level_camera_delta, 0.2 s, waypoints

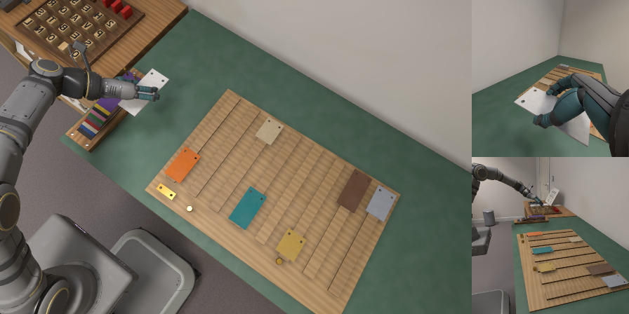R -208 664 432, 39 74 55, 88 -11 -47, 49, tips 13 8 105, 18 66 105, 4 73 106. Base. Camera 1702, 4 94 34, 100 -4 0

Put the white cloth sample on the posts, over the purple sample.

R458535537499500501485t499507500i500500500m499494499 B500500500
